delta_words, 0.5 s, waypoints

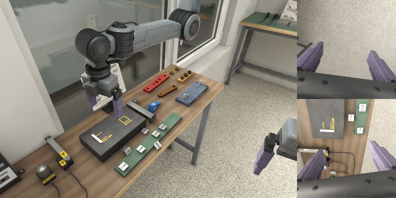R -140 403 456, 0 100 0, 89 0 -47, 94. L 266 349 190, 0 100 0, 89 0 -47, 94. Base. Camera 667, 0 63 78, 100 1 0

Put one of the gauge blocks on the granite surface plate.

R right 20 down 61 away 101 cw 5 close 24 L right 0 B500500500
